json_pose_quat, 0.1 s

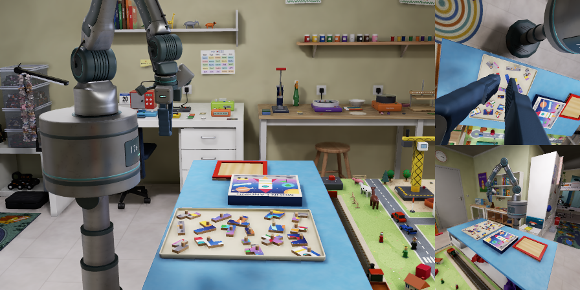R 356 -253 1159, -5 12 -99, -12 99 12, 15. Base. Camera 754 -1665 1475, -16 96 -24, 99 17 -1
{"arm": {"position": [0.356, -0.253, 1.159], "rotation": [0.023, 0.061, -0.996, -0.060], "gripper": 0.015}, "base": [0.000, 0.000, 0.000]}

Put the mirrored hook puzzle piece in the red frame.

{"arm": {"position": [0.414, -0.216, 1.153], "rotation": [0.020, 0.075, -0.994, -0.075]}}
